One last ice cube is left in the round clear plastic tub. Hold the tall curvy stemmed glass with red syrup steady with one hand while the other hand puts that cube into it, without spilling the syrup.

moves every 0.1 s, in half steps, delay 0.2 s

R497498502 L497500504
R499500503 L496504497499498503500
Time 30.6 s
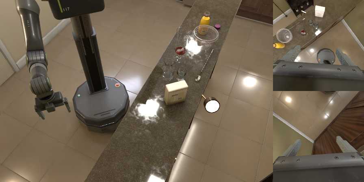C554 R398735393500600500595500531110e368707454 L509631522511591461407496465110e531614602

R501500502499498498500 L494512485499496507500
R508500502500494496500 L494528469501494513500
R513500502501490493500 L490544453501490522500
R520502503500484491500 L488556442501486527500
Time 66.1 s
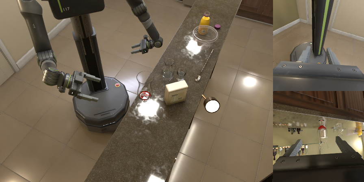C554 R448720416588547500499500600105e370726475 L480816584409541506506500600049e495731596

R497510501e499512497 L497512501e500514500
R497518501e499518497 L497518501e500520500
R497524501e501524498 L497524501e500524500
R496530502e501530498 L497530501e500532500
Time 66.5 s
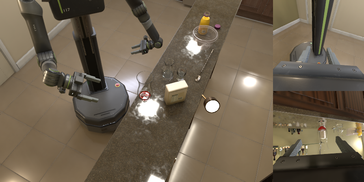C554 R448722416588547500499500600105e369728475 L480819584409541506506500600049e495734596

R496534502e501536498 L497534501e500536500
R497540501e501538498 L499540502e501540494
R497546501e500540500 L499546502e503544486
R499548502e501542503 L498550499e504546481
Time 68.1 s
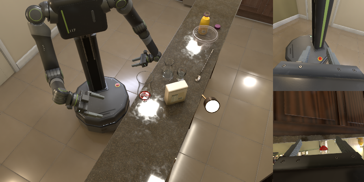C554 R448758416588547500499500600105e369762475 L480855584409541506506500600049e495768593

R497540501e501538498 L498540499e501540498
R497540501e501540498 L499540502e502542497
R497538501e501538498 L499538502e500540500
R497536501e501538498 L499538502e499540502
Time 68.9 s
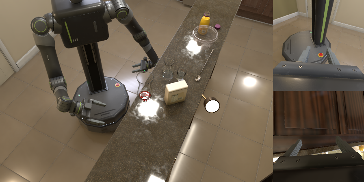C554 R448776416588547500499500600105e369780475 L480873584409541506506500600049e495786593

R497538501e499538497 L499540502e500540500
R497538501e501540498 L497540501e500540500
R497540501e501540498 L497540501e501542498
R497538501e501540498 L500538500e500540500
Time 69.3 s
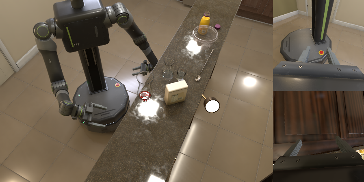C554 R448785416588547500499500600105e369789475 L480882584409541506506500600049e495795593

R499538502e501538498 L500538500e501540503
R499540502e501540498 L499542502e501542498
R497540501e501540498 L497542501e501542498
R497540501e500540500 L498540499e501542498
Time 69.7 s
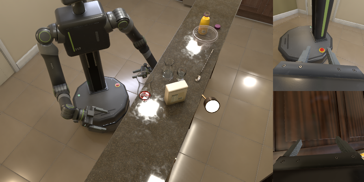C554 R448795416588547500499500600105e369798475 L480891584409541506506500600049e495804594

R497540501e500540500 L499540502e501540498
R499540502e501540498 L499538502e500540500
R499538502e501540498 L500538500e500540500
R497538501e501540498 L500538500e500540500
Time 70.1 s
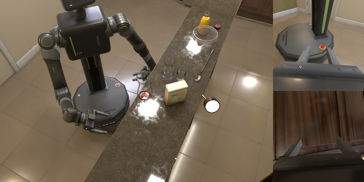C554 R448805416588547500499500600105e369810475 L480902584409541506506500600049e495816593

R497538501e501540498 L499540502e501540498
R497538501e501538498 L499538502e500540500
R499534502e501538498 L498534499e499538506
R499526502e500536496 L498528499e497534517
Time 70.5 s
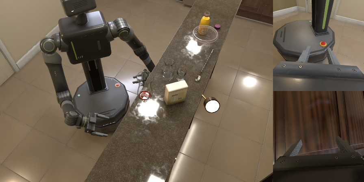C554 R448813416588547500499500600105e369817475 L480910584409541506506500600049e495823593

R499520502e500528496 L499522502e498528515
R497514501e499518497 L499516502e500518504
R497508501e498508499 L499508502e501508498
hold
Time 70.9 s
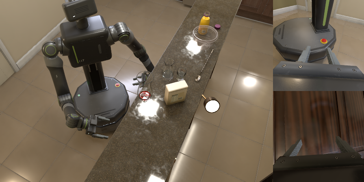C554 R448819416588547500499500600105e370825474 L480916584409541506506500600049e495830596

hold
hold
L498502499
R499504502 L498506499
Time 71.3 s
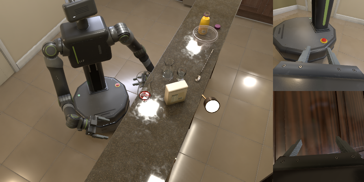C554 R448820416588547500499500600105e369826474 L480916584409541506506500600049e495831596

R497512501e500512500 L500512500e500514500
R497520501e499522497 L500520500e500522504
R497526501e499528497 L499526502e500528504
R499532502e501534498 L499532502e500534500
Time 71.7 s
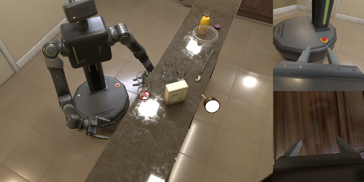C554 R448822416588547500499500600105e370827475 L480918584409541506506500600049e495833595

R499540502e500540500 L499540502e500540496
R499546502e499542502 L500546500e503544488
R497548501e499542502 L498550499e504546481
R497546501e499540502 L498546499e503544488
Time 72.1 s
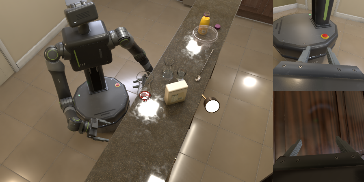C554 R448830416588547500499500600105e370835475 L480927584409541506506500600049e495840595

R497540501e500540500 L500540500e502540497
R499538502e501540498 L500538500e500540500
R499538502e501538498 L500538500e500540500
R499536502e501538498 L499538502e499538502
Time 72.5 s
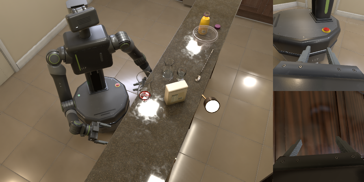C554 R448840416588547500499500600105e369844475 L480937584409541506506500600049e495850593

R497538501e501538498 L499538502e500540500
R497536501e499538497 L500538500e500540500
R498540499e501540498 L500540500e501540498
R500538500e501538498 L500538500e500540500
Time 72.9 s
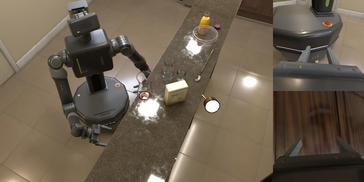C554 R448850416588547500499500600105e369855475 L480947584409541506506500600049e495861593

R499536502e501538498 L500538500e499538502
R499538502e500540500 L500540500e501540498
R497540501e500540500 L499540502e500540500
R497542501e500540500 L498540499e499542497
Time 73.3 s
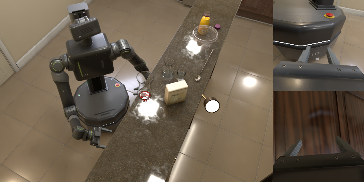C554 R448858416588547500499500600105e369862475 L480955584409541506506500600049e495868593

R497538501e500538500 L498538499e500540500
R499536502e501538498 L500538500e499538502
R499538502e501540498 L499540502e500540500
R500538500e501540498 L500538500e499540502
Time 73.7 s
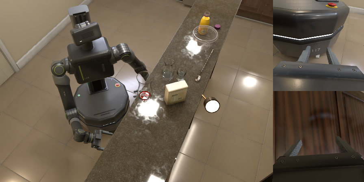C554 R448867416588547500499500600105e369871475 L480964584409541506506500600049e495877593

R500538500e501540498 L500538500e499540502
R499538502e501540498 L499540502e500540500
R497538501e500540500 L499540502e500540500
R497540501e500540500 L500540500e500542496
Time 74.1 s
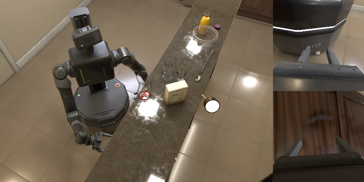C554 R448876416588547500499500600105e370880475 L480973584409541506506500600049e495886593

R497540501e500540500 L500538500e501540498
R500538500e500538500 L500538500e500540500
R500536500e501538498 L500538500e499540502
R499538502e501540498 L500538500e499540502
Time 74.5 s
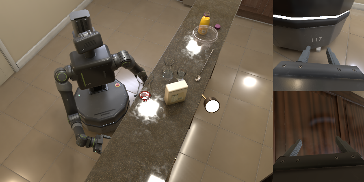C554 R448885416588547500499500600105e369889475 L480982584409541506506500600049e495895593

R499538502e500540500 L500538500e499540502
R499538502e501540498 L500538500e499540502
R498532499e500538496 L500534500e499538509
R498526499e501534494 L500526500e497534517
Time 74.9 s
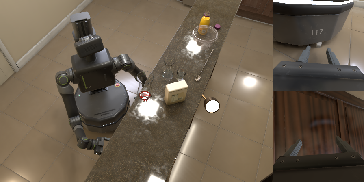C554 R448894416588547500499500600105e370898475 L480991584409541506506500600049e495904594

R499518502e500526496 L500520500e498524511
R499510502e500514500 L500512500e499514502
hold
hold
